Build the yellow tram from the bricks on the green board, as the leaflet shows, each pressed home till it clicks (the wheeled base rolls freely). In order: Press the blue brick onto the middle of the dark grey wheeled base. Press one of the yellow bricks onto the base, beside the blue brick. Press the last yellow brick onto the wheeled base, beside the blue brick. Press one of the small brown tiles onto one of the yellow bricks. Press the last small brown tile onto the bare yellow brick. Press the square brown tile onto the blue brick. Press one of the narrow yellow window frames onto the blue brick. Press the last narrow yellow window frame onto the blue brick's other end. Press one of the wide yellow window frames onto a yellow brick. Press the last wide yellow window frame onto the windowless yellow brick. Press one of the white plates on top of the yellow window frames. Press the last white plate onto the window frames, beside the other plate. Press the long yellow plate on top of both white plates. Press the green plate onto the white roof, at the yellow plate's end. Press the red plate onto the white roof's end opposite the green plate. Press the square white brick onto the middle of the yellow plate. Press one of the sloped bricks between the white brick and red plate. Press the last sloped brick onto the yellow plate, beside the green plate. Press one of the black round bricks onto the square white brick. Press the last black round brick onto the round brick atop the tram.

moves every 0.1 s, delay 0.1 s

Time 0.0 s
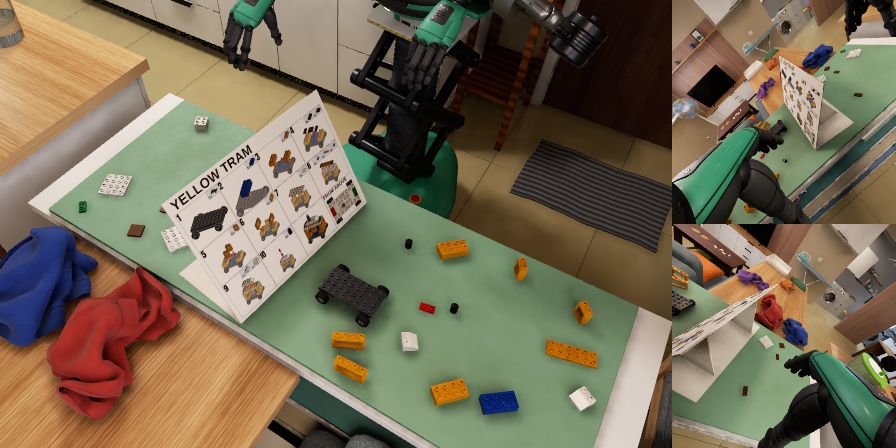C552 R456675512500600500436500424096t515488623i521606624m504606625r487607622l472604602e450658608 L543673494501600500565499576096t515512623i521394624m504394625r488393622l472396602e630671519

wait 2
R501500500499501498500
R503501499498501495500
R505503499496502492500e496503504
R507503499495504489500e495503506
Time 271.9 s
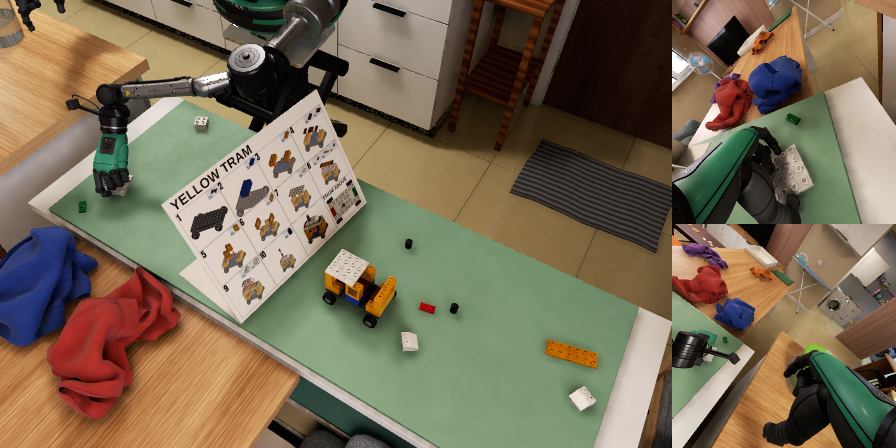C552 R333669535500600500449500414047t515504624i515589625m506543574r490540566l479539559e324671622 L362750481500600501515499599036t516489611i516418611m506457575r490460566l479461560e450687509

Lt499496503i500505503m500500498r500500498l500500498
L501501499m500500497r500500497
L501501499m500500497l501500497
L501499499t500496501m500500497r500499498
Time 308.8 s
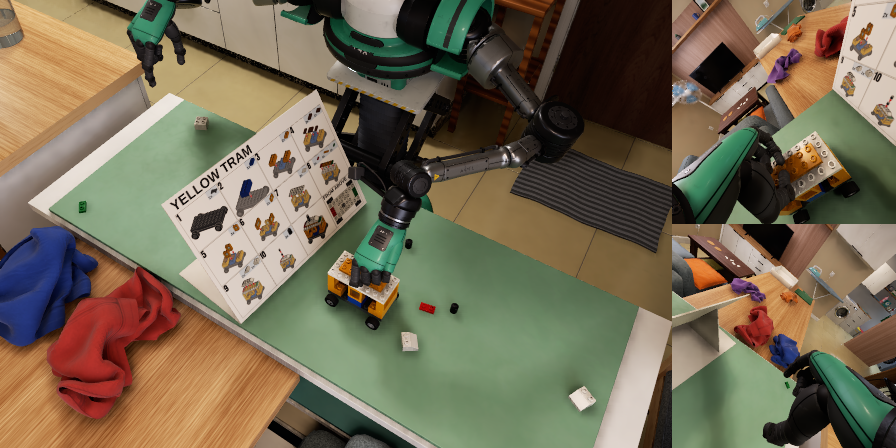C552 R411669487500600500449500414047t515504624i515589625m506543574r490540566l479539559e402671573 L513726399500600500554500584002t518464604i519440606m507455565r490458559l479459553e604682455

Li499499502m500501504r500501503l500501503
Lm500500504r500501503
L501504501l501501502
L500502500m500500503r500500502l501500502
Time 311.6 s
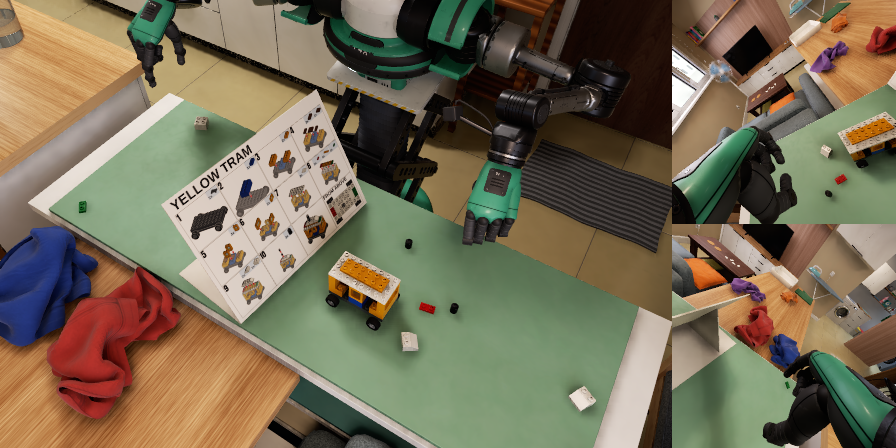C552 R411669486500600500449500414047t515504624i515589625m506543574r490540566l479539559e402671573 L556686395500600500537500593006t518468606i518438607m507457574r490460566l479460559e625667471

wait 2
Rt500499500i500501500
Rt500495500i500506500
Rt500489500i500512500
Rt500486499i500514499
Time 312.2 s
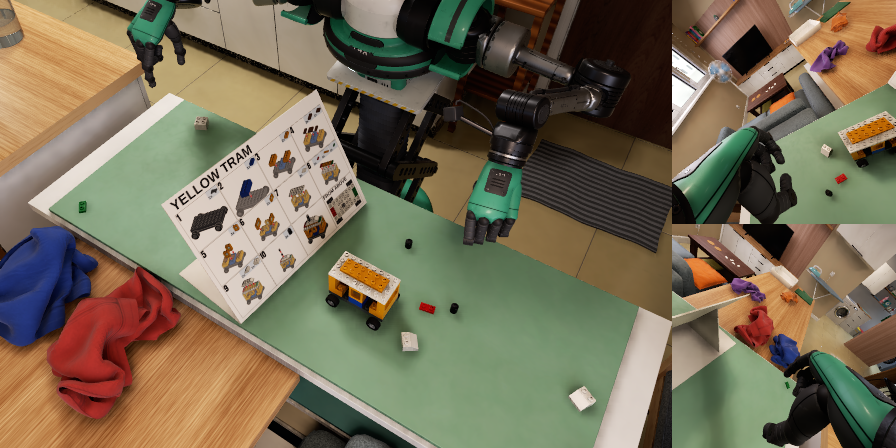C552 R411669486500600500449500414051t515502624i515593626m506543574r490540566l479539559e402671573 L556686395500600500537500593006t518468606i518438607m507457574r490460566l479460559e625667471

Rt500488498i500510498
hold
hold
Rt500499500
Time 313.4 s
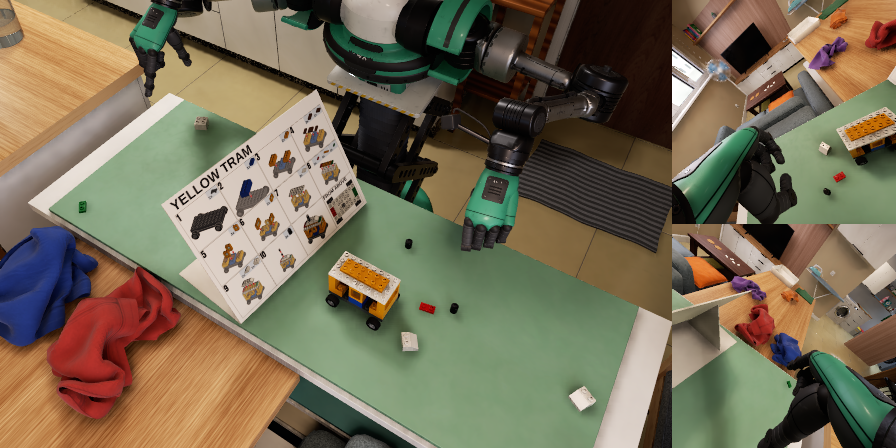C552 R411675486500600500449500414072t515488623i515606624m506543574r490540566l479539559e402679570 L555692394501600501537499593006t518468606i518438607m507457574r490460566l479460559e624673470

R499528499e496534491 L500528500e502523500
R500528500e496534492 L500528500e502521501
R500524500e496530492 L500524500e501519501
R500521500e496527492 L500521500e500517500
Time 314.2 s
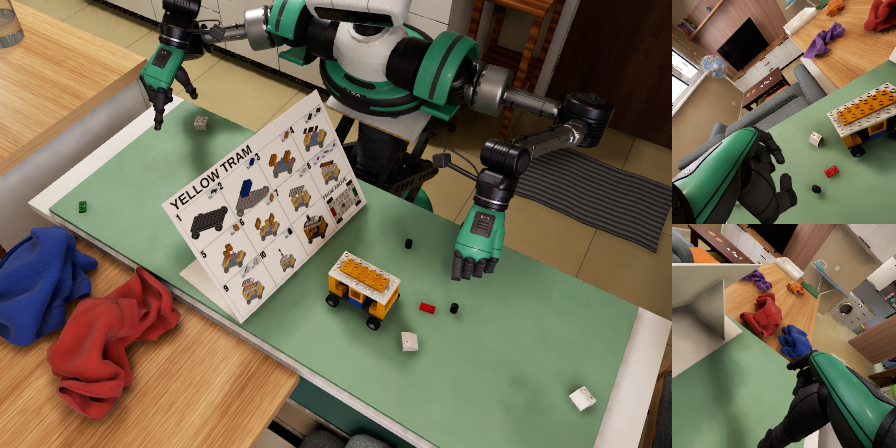C552 R411696485501600501449501414072t515488623i515606624m506543574r490540566l479539559e398705564 L555713394501600501537499593006t518468606i518438607m507457574r490460566l479460559e625689471

R500520500e495527489 L500522501e499515502
R501520500e494526491 L500521500e500514503
R501520501e494523494 L500520500e499514504
R500519501e493520496 L500518501e499514504
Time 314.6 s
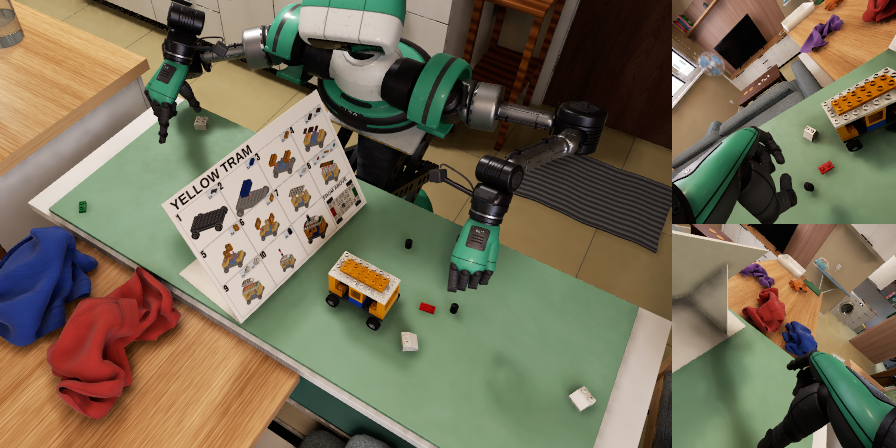C552 R411706485501600501449501414072t515488623i515606624m506543574r490540566l479539559e395717560 L555723394501600502537498593006t518468606i518438607m507457574r490460566l479460559e625695472

R500518501e493518497 L500517501499500500500e499514505
R501517502e493517498 L501517501e499514506
R501513502e493515496 L501514501e498514505
R501508502499500501500e494512494 L501508501500500501500e497513504
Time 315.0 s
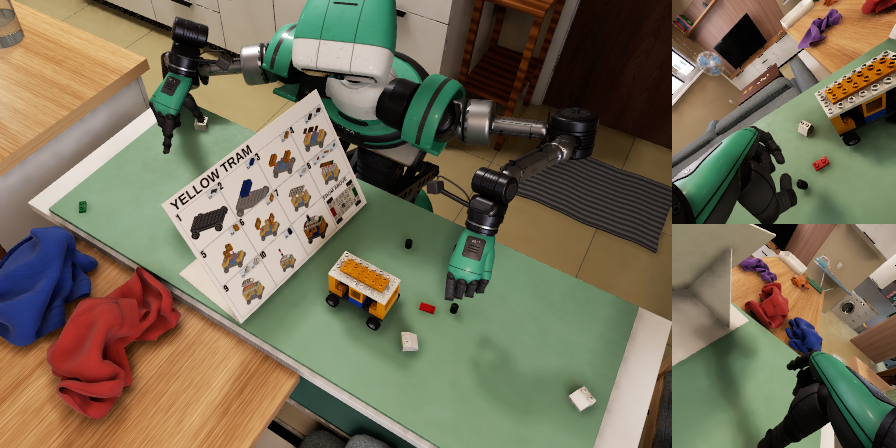C552 R411713486501600501449501414072t515488623i515606624m506543574r490540566l479539559e392724559 L555730394501600501537499593006t518468606i518438607m507457574r490460566l479460559e624701474

R501501502 L501501502
L501497502499500500500
hold
hold
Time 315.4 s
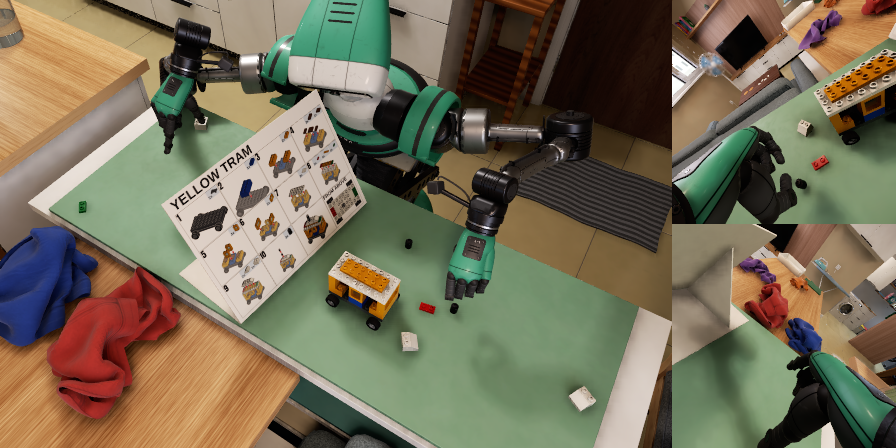C552 R411712487500600500449500414072t515488623i515606624m506543574r490540566l479539559e392725558 L556729395500600499537501593006t518468606i518438607m507457574r490460566l479460559e624702476

hold
R498492499t500502501i500498501e500491500
R497480501500498500500t500507502i500493502e500483501
R491468504500495500500t500511502i500489502e500479502
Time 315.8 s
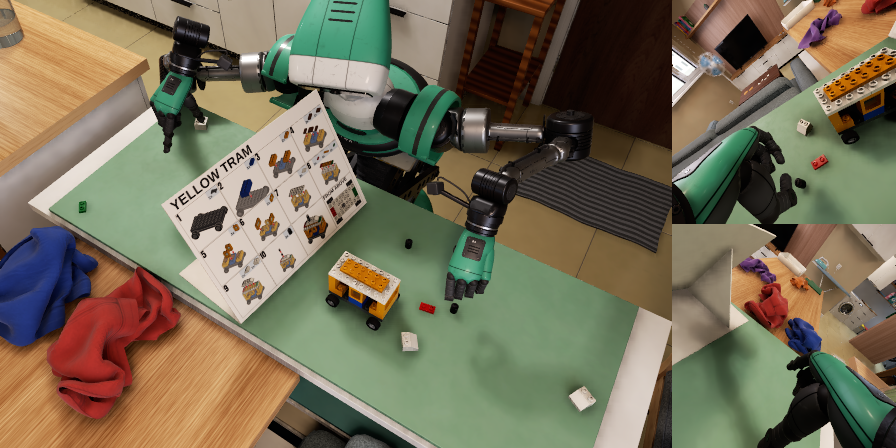C552 R410709486500600500450500414069t515490624i515604624m506543574r490540566l479539559e392721558 L556730395500600500537500593006t518468606i518438607m507457574r490460566l479460559e624702476

R483462506500493500500t500513501i500488501e501476502
R478459507501491501500t500510500i500488495e502475501
R475457507501490501500i500490491e503473502
R472458508500490501500i500489484e504471501
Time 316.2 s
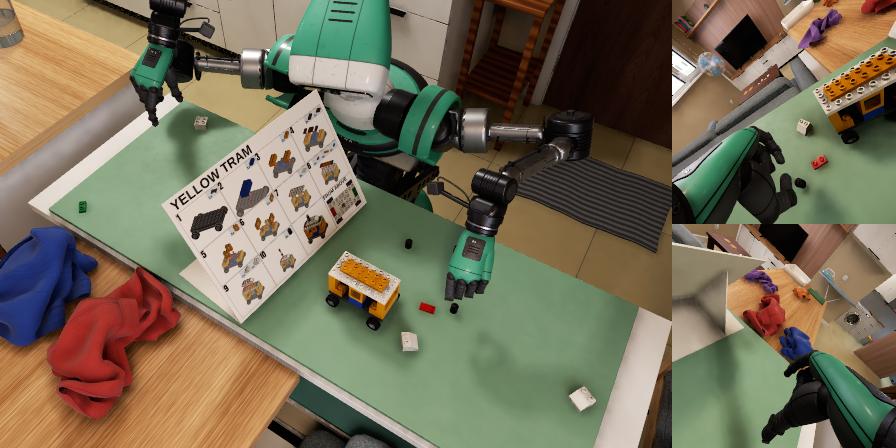C552 R402691489499600501461501408046t515504626i515586621m506543574r490540566l479539559e393710558 L556730395500600500537500593006t518468606i518438607m507457574r490460566l479460559e624703475

R469463506500491502500t500500497i501489486e506474502 Le500498500
R464479499500490502500t500504493i500496492e505480506
R459501491500490501500t500510486i500497497e502492507 L500502500
R461521485500491501500t500511483i500498499e499504508
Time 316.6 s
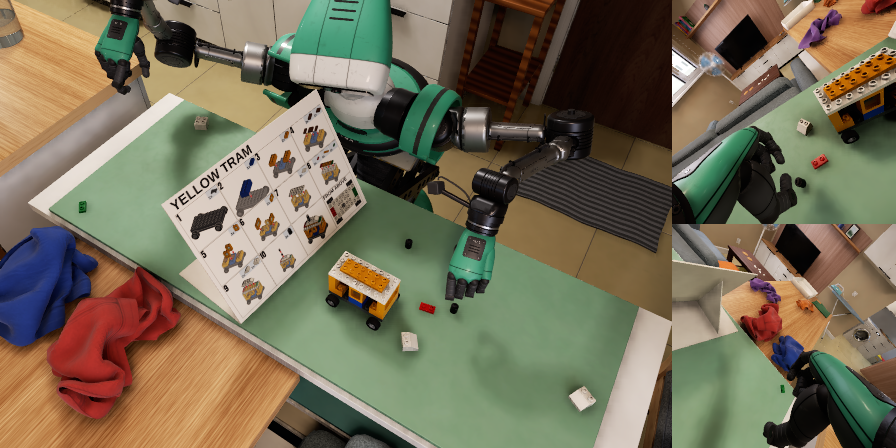C552 R386682489498600502475501403036t516509619i516578608m506543574r490540566l479539559e395702559 L556730395500600500537500593006t518468606i518438607m507457574r490460566l479460559e624702476

R468534483500491502500t501510487
R472540482500491502500t500502501i501496499
R473540481499490502500t500499500i500499500
R473541481499490502500t500502498
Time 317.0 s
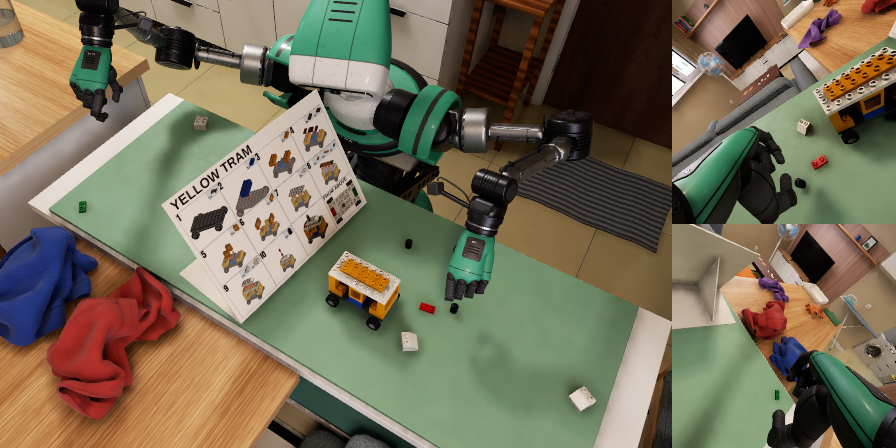C552 R373697481495600501489501401027t516516611i517574607m506543574r490540566l479539559e393708561 L556730395500600500537500593006t518468606i518438607m507457574r490460566l479460559e624702476

R474541482500491501500t500505496i500496499m500500499r500500499l500500499
R474540482500491501500t500499498i500501500m500500501r501500500l500500501
R473540481500490502500t500501499i500501500
R473541481500490502500m500500501l500500501
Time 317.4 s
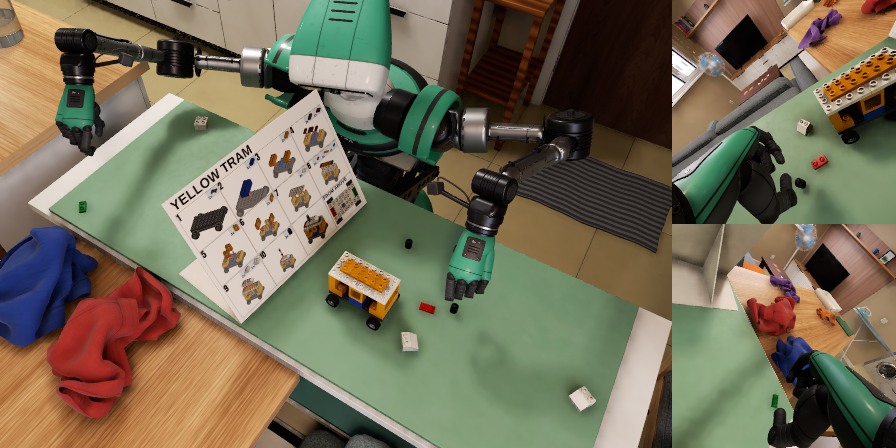C552 R361715473493600501504501400025t516518607i517574607m506543574r491540566l479539560e392714557 L556730395500600500537500593006t518468606i518438607m507457574r490460566l479460559e624702476

R474541482499491502500
R474540483499491502500r499500500
R475540483500490501500
R479539485500491501500
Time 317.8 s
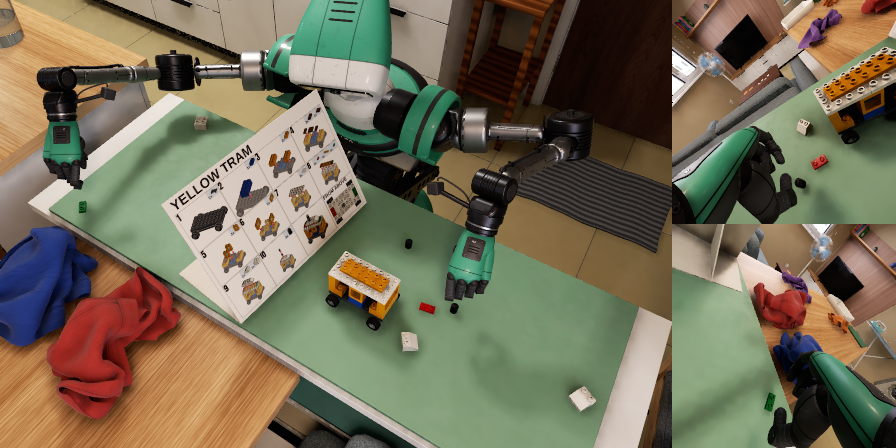C552 R350733465492600499518501402024t516520606i516574607m506543575r490540566l479539560e393718548 L556730395500600500537500593006t518468606i518438607m507457574r490460566l479460559e624702475

R484535488499493502500
R490527493499495502500
R496518497
R499510500
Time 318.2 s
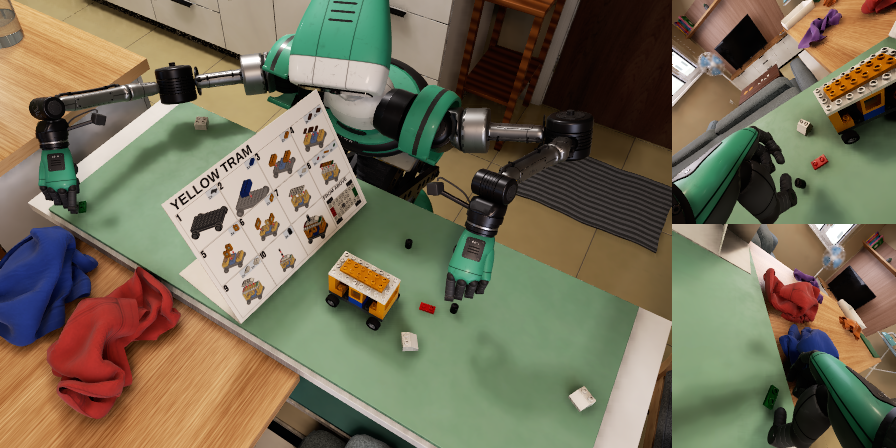C552 R345745461491600498526500403024t516520606i516574607m506543575r490540566l478539560e394722543 L555730395500600500537500593006t518468606i518438607m507457574r490460566l479460559e624702475

R500503500500500500500
hold
hold
hold
R501501502
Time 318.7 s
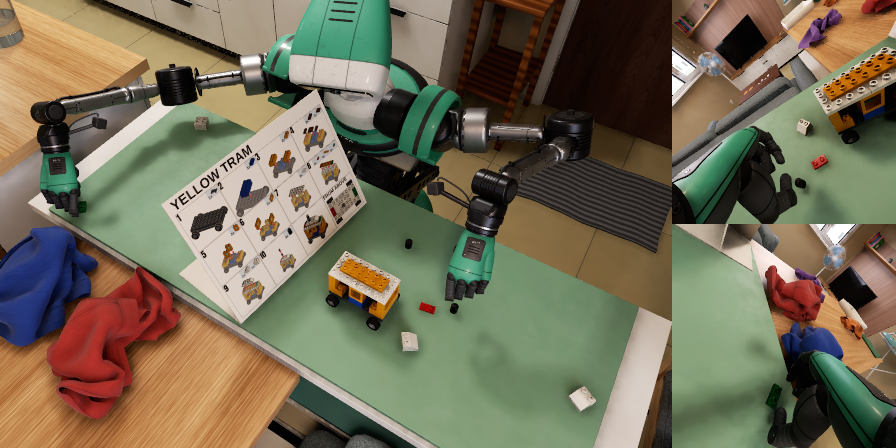C552 R345746461491600498526500403024t516520606i516574607m506543575r490540566l478539560e394722543 L556730395500600500537500593006t518468606i518438607m507457574r490460566l479460559e624702475

R502503503
R502505502
R501505501
R500504500
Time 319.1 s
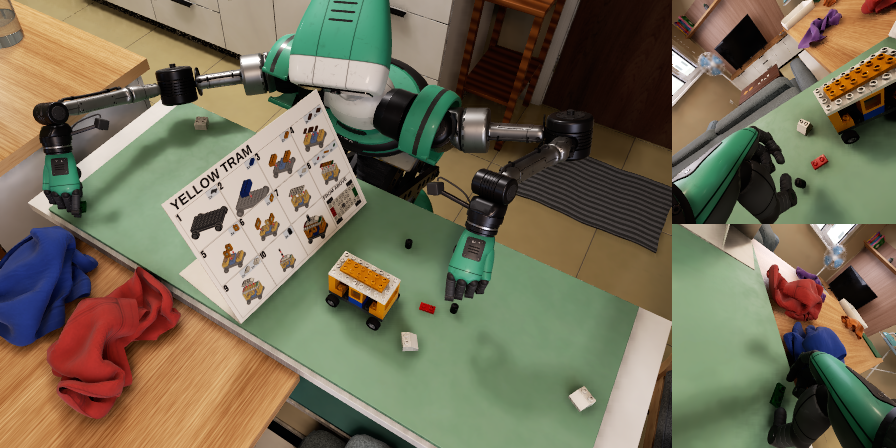C552 R346748462490600498526500403024t516520606i516574607m506543575r490540566l478539560e393724545 L556730395500600500537500593006t518468606i518438607m507457574r490460566l479460559e624702475

R500504500
R500503500
R500502500
R500501500
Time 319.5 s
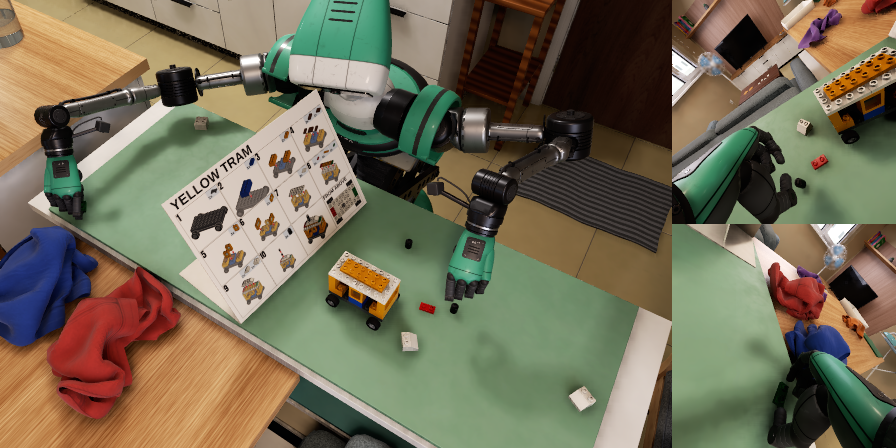C552 R346750462491600498526500403024t516520606i516574607m506543575r490540566l478539560e393724545 L556730395500600500537500593006t518468606i518438607m507457574r490460566l479460559e624702475

R500502500
R500502501
R500502501
hold
